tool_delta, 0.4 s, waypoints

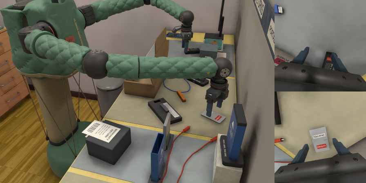R 324 667 878, 0 100 0, 70 0 71, 80. L 301 650 1550, 0 100 0, -5 0 100, 73. Base. Camera 711, -2 54 84, 100 4 0

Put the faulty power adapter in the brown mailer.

R500500500500500500501 L436556500499499498499 B500500500
